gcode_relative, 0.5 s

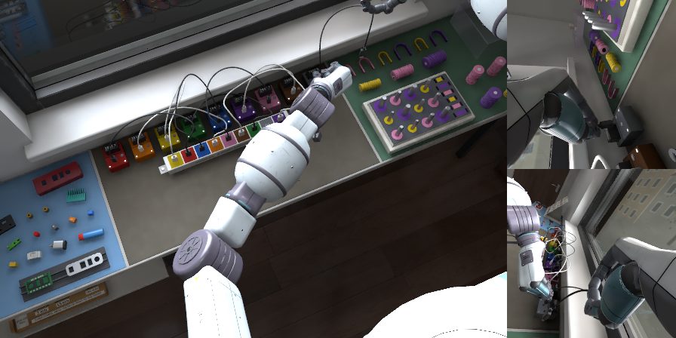R 800 -446 282, 11 32 -94, 31 89 34, 0, tips 24 50 134, 28 65 136, 9 56 79. L 780 -321 96, 77 -3 -64, -3 100 -8, 0, tips 22 -46 155, 25 -65 155, 9 -55 82. Base. Camera 148 151 1299, 34 -14 -93, -39 -92 0

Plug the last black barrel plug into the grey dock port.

T2 G91 G1 X0.9 Y-0.3 Z-0.9 A4.8 B0.2 C0.0 S0.0
